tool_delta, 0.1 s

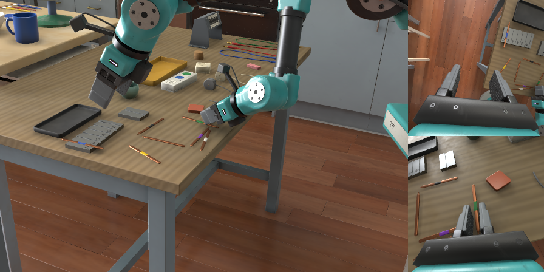R 34 542 1217, -70 54 46, 55 0 83, 16. L -165 346 874, -43 89 17, 35 -1 94, 60. Camera 1370, 2 44 90, 100 -4 0

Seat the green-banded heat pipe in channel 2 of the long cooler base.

R496500503 L500500500500500500500
